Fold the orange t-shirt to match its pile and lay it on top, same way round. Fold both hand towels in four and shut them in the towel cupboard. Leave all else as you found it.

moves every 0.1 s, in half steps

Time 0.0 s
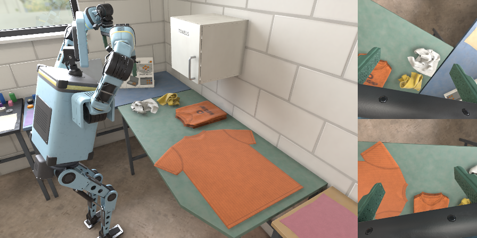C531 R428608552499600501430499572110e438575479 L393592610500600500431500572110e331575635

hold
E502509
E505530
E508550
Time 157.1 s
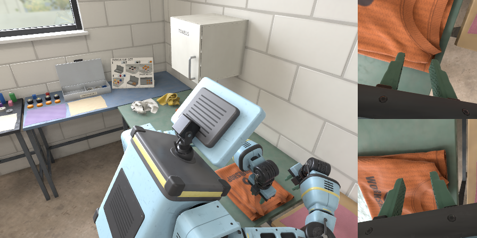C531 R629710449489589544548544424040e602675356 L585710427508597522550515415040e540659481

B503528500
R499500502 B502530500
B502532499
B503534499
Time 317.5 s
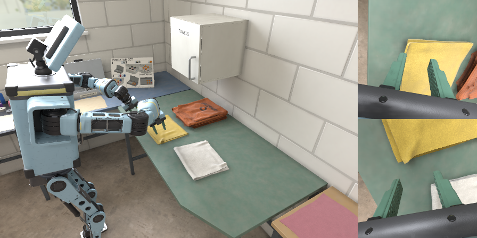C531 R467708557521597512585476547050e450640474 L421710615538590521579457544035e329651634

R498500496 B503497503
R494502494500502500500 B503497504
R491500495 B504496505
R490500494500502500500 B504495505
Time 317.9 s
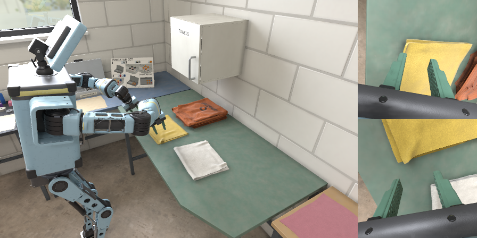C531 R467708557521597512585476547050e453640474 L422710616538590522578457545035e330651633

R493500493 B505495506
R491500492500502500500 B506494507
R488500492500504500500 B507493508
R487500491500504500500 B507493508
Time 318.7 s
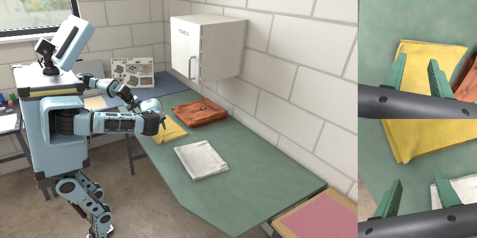C531 R467708557522597512585475547050e463641474 L424710618537590523576457548035e332651631

R483500486500504500500 B509490511
R479500488500504500500 B510490511
R479500488500506500500 B510490512
R481500486499506502500 B510489513
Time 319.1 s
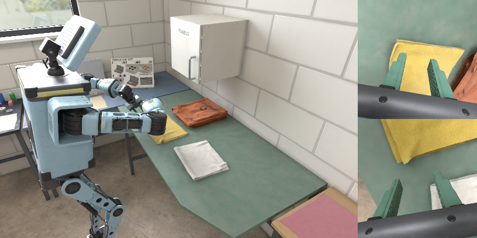C531 R467708557522597512585475547050e471641476 L426710620536590525574457551035e333651629

R479500484499504502500 B511488513
R478500483500504500500 B512488513
R478502486500506500500 B512489514
R477500487500506500500 B512489514
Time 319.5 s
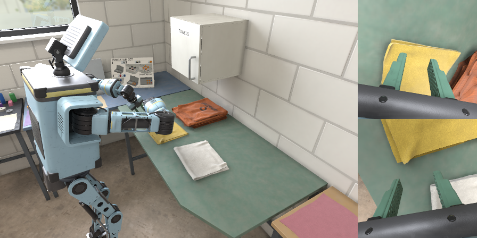C531 R467708557521597512585476547050e479642478 L429710622534590526572457555035e335651627

R476500485500506500500 B511488514
R476500482500506500500 B512488514
R479500482500506500500 B512488514
R479500484500504500500 B512488514
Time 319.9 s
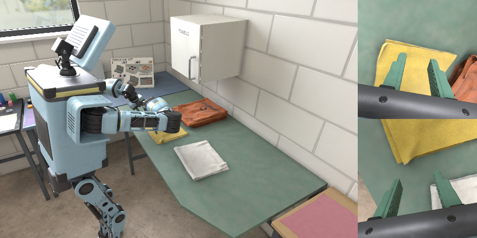C531 R467708557522597512585475547050e488642481 L431710624533590528569457558035e337651625

R476500484499504501500 B512488514
R477500484500506500500 B512488514
R478500485500506500500 B511488514
R478500485500506500500 B511488513
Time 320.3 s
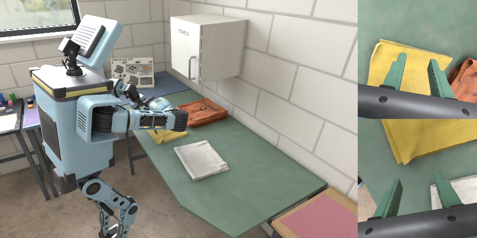C531 R467708557522597512585475547050e496643485 L433710626532590529567457561035e339651623

R477500486500506500500 B511488513
R477500486500504500500 B511489513
R479500484499504501500 B511489513
R479500484499506501500 B511489512
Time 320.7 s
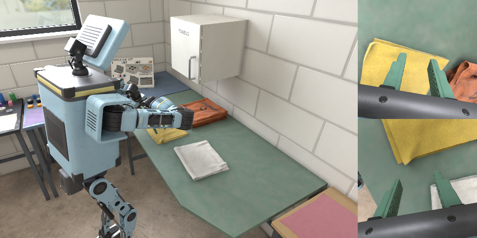C531 R467708557521597512585476547050e503645490 L434710628531590530564457563035e341651621

R481500485500506500500 B510490512
R482500487500504500500 B510490511
R482500489500504500500e497498506 B509490511
R482500489500504500500 B509491510
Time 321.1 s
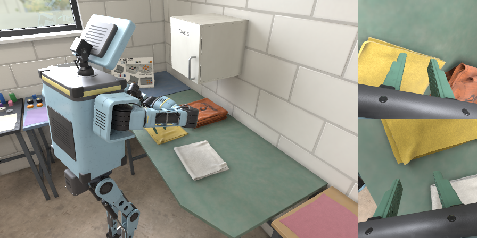C531 R467708557522597512585475547050e509645495 L436710630530590532562457565035e343651620

R485500489500504500500 B508492510
R484500490 B508492509
R484500490500502500500 B507493509
R488500492500504500500 B506494508
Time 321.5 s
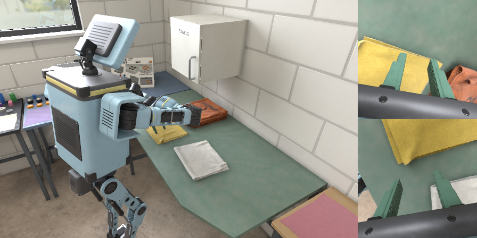C531 R467708557521597512585475547050e513646500 L437710631529590532560457567035e344651619

R489500493 B506494507
R488498492500502500500 B506494506
R491500492500502500500 B505495505
R493500495500502500500 B504496505
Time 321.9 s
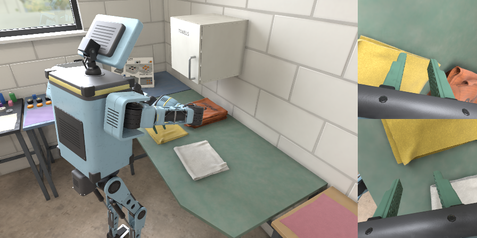C531 R467708557522597512585475547050e516647503 L438710632528590533559457568035e346651618

R493500495500502500500 B503496504
R495500497 B502497503
R496500498 B502498502
R496500498 B501499502
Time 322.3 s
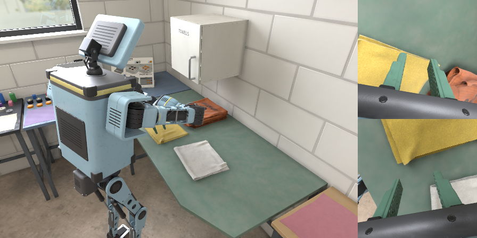C531 R467708557522597512584475548050e517647505 L438710633528590533558457569035e346651618

hold
hold
hold
hold
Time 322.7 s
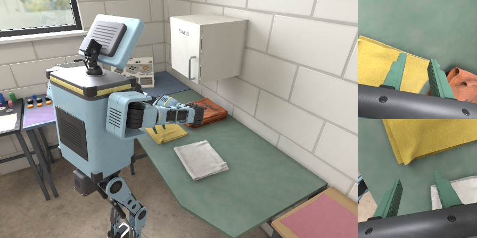C531 R467708557522597512584475548050e517647505 L438710633528590533558457569035e346651618

L505478491502512509500
L509456483505522519500
L511448479507526522500
L510450477507526522503
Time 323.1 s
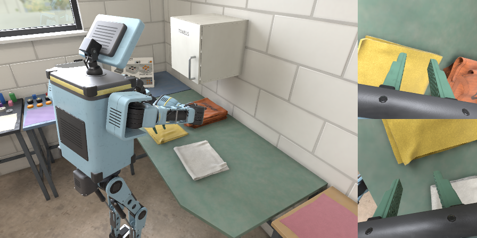C531 R467708557522597512584475548050e517647505 L440701629521592533574463556035e350647619

L511450476504528522500
L511450479504526522500
L510450480507526522500
L511448479507526522500e539460505
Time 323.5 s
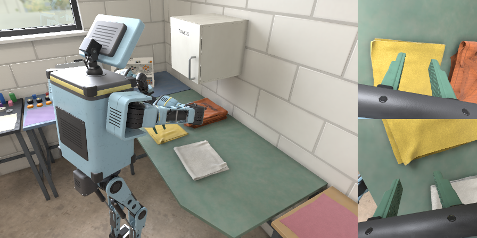C531 R467708557522597512584475548050e517647505 L442690624513593534589474538038e358640621

L511448479504526522500
L512448480504526522500
L511450481506526521500
L510450480506526521503
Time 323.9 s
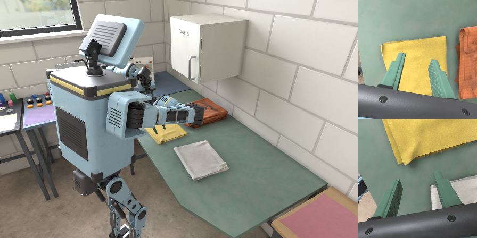C531 R467708557522597512584475548050e517647505 L445679620505593536598488518038e367632621

L511448479507528522500
L514448479506526521500e538450493
L518446481510526510500e526448495
L524444481514528499500
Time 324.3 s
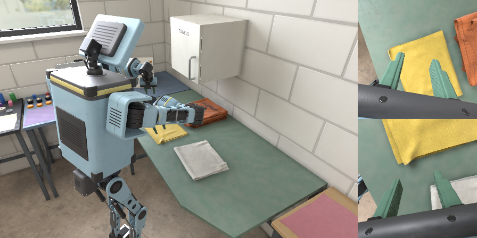C531 R467708557522597512584475548050e517647505 L448667615503591542600499497041e374622620

L525446480516530495500
L527446479515530493503
L527446479515528493500
L527446479515528493503
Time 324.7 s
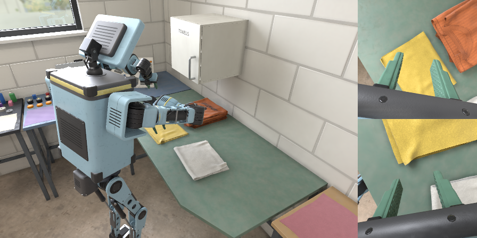C531 R467708557522597512584475548050e517647505 L454655611517584551597496474046e376615619

L528446478516528495500
L528446478518530494500
L527446479515530493500
L527446479515528493503
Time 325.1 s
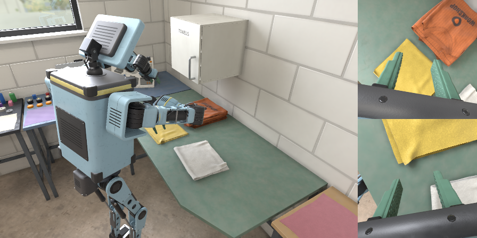C531 R467708557522597512584475548050e517647505 L460643606533577555588496453049e377609618

L528444478515528493500
L529446475515530493500
L527444476517530492500
L528446478515530493504e497468492
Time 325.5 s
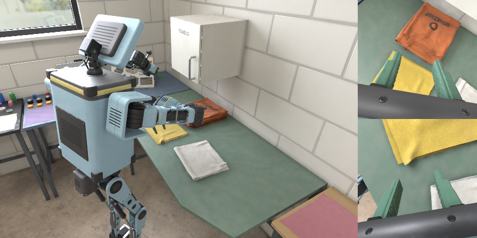C531 R467708557522597512584475548050e517647505 L466631600549568555575499434053e378604616

L543452484513530490500e499478496
L558460490510532487500
L566464494509532485500
L566462494509532485505
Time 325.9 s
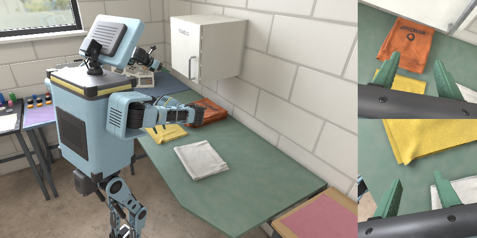C531 R467708557522597512584475548050e517647505 L479621598567558546557499418058e378601616

L566462494509532485500
L563462493509532485500
L565462492509534485500
L559466492507530487500
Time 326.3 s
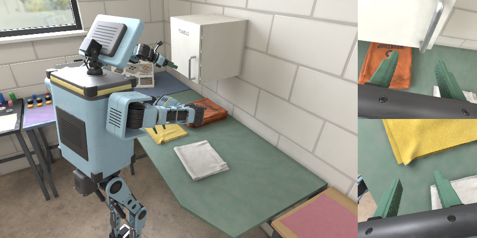C531 R467708557522597512584475548050e517647505 L493613596582548531535500406058e381603615

L535480496503518490500
L512494499501506494503
hold
L500500500500500500500
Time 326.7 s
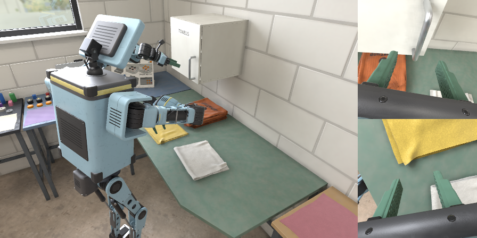C531 R467708557522597512584475548050e517647505 L496611596585545527530500405061e382605615

hold
hold
hold
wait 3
L499500498
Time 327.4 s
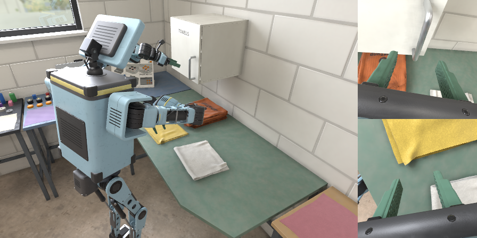C531 R467708557522597512584475548050e517647505 L496611596585545527530500405061e382604615

hold
hold
hold
L523510507500500500495
L544520514500502500492e529506488
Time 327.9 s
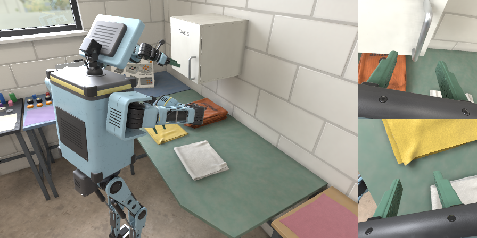C531 R467708557522597512584475548050e517647505 L496611596585545527530500405061e384605615

L552526515
L552522515500500500496
L551526516
L548522516502500499496
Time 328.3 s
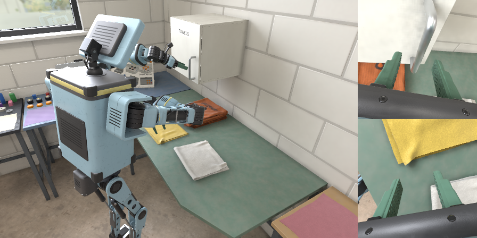C531 R467708557522597512584475548050e517647505 L509617600585546527530500405049e391608611

L550524515
L545522513
L529514508
hold
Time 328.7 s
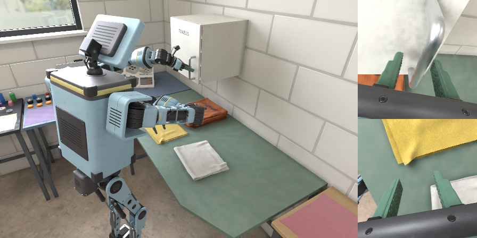C531 R467708557522597512584475548050e517647505 L519622602585545527530500404045e398610607

hold
hold
hold
hold
L501500502500500500489
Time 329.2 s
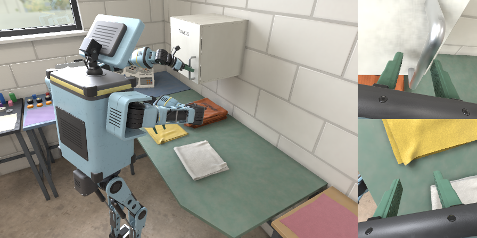C531 R467708557522597512584475548050e517647505 L518622602585545527530500405045e398611607

L500500500500500500478
L500500500
L500500500498500501482
hold
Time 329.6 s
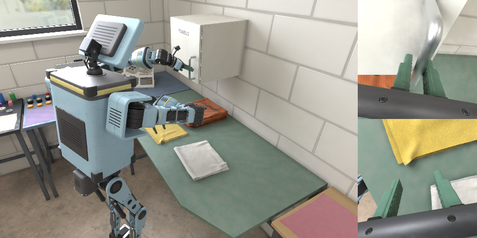C531 R467708557522597512584475548050e517647505 L519622601585546526529500404014e398611607

L499500508500498500486
hold
hold
hold
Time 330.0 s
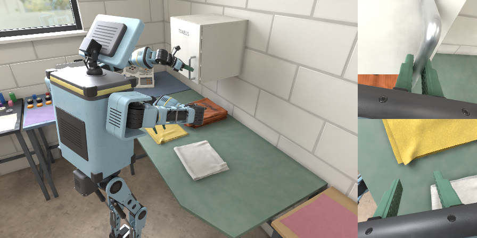C531 R467708557522597512584475548050e517647505 L519622601585546526529500404014e399611607

L490500500500500500500
L481500492500502500500
L470500488
L460500485500502500500
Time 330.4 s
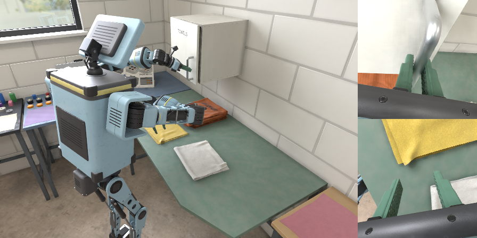C531 R467708557522597512584475548050e517647505 L514622600585546525528500404014e396611609

L449500484500504500500e457496523
L439500484500506500500e450494527
L435500485500506500500e445498528
L435500488500506500500
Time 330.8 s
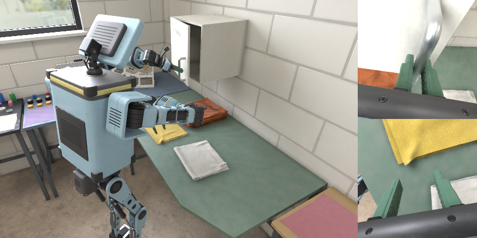C531 R467708557522597512584475548050e517647505 L501622596587545520523500403014e385610615

L434500491500506500500
L435500495500504500500
L435500498498506501500
L434500501498508501500
